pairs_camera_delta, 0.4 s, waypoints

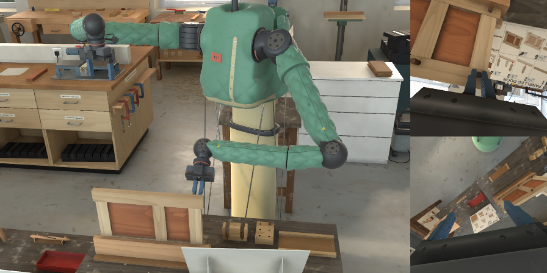R -430 -256 1817, 4 90 44, 82 23 -53, 110. L -32 231 1685, -13 87 -48, 98 5 -17, 11. Base. Camera 1231, -4 -90 -44

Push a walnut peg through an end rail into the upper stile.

R: position x=+0 y=+0 z=+0 rotation rx=+0.0 ry=+0.0 rz=+0.1 | L: position x=-2 y=+6 z=-13 grip=-11 | base forward=+0 left=+0 turn_left=+0.0
